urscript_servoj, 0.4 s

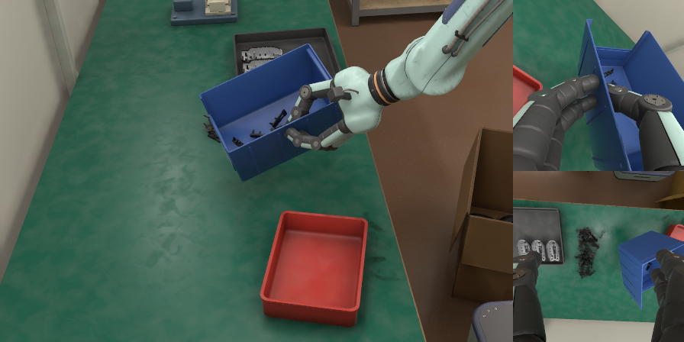R joints 5 27 5 71 -53 99 -118, 651 -355 411, 0 0 -100, 0 100 0, 152, tips 0 -92 177, 15 90 178, -15 90 178. L joints -43 52 -24 109 11 -27 150, 730 -92 211, 73 -33 -60, 21 -72 66, 0, tips 0 11 176, 15 -8 176, -15 -12 178. Torso joints 529. Camera 802 884 884, 1 -79 -62, -100 3 -5
servoj([0.0787, 0.4653, 0.0792, 1.2328, -0.9185, 1.7298, -2.0595]) # right
rq_move(0) # right
set_thumb([0.000, -0.092, 0.177]) # right
set_index([0.015, 0.090, 0.178]) # right
set_middle([-0.015, 0.090, 0.178]) # right
servoj([-0.7563, 0.9122, -0.4153, 1.9032, 0.1988, -0.4769, 2.6116]) # left
rq_move(255) # left
set_thumb([0.000, 0.011, 0.176]) # left
set_index([0.015, -0.008, 0.176]) # left
set_middle([-0.015, -0.012, 0.178]) # left
set_torso([0.529])

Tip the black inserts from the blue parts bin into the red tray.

servoj([0.0772, 0.4647, 0.0789, 1.2303, -0.9202, 1.7338, -2.0612]) # right
servoj([-0.4231, 0.7651, -0.1131, 2.1857, 0.1628, -0.8237, 2.8105]) # left
set_thumb([0.000, -0.009, 0.165]) # left
set_index([0.015, 0.001, 0.173]) # left
set_middle([-0.015, 0.006, 0.170]) # left
set_torso([0.528])
